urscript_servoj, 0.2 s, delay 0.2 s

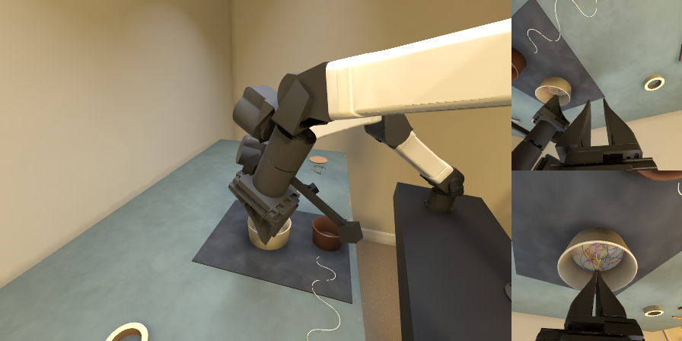R joints 34 55 50 55 90 3, 496 -3 857, 27 19 -95, -52 85 2, 1. L joints 18 9 94 53 92 5, 413 184 982, 39 -9 -92, 22 98 -1, 22. Camera 292 489 1260, 40 -81 -42, -90 -44 1
servoj([0.5929, 0.9664, 0.8772, 0.9654, 1.5637, 0.0466]) # right
rq_move(251) # right
servoj([0.3209, 0.1618, 1.6386, 0.9335, 1.6040, 0.0948]) # left
rq_move(180) # left

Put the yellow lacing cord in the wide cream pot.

servoj([0.5929, 1.0386, 0.8038, 1.0104, 1.5638, 0.0466]) # right
rq_move(252) # right
